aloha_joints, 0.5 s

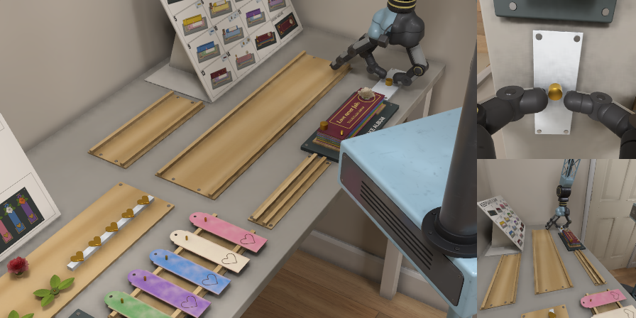R joints 7 42 -14 117 26 24 -74, 611 -177 15, 2 2 -100, 84 54 3, 16, tips 0 -21 157, 30 123 158, 0 18 159, -30 123 158. Torso joints 515. Camera -551 719 853, 73 -33 -60, -41 -91 -1
[0.127, 0.725, -0.237, 2.040, 0.456, 0.414, -1.297, 0.10, 0.000, -0.021, 0.157, 0.030, 0.123, 0.158, 0.000, 0.018, 0.159, -0.030, 0.123, 0.158, 0.515]

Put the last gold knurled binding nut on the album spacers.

[0.131, 0.727, -0.234, 2.039, 0.457, 0.410, -1.299, 0.00, 0.000, -0.016, 0.157, 0.030, 0.125, 0.157, 0.000, 0.011, 0.160, -0.030, 0.125, 0.156, 0.515]
